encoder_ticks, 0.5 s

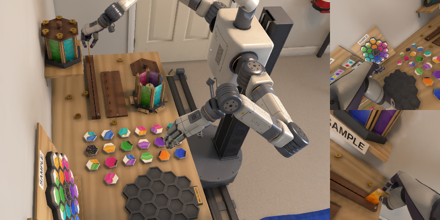R joints 107 45 -117 88 63 -46 60, 702 -265 119, 14 0 -99, 99 -3 14, 5, tips 15 32 125, 15 61 126, 6 44 74, -10 40 66, -22 39 59. L joints 89 93 -53 105 92 -89 13, 429 499 308, 0 0 -100, -100 0 0, 96, tips 15 12 123, 21 -106 124, 4 -106 125, -13 -107 122, -28 -104 102. Torso joints 626. Base. Camera 732 1134 1197, -22 -64 -74, -97 21 11
3262,2563,719,3046,2769,1528,2731,5,15,32,125,15,61,126,6,44,74,-10,40,66,-22,39,59,3060,3108,1445,3246,3091,1041,2194,96,15,12,123,21,-106,124,4,-106,125,-13,-107,122,-28,-104,102,626,0,0,2048

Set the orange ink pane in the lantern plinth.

3260,2562,719,3046,2766,1529,2734,0,16,38,125,16,55,126,6,44,74,-10,40,66,-21,39,59,3060,3108,1445,3246,3091,1041,2194,96,15,12,123,21,-106,124,4,-106,125,-13,-107,122,-28,-104,102,626,0,0,2048
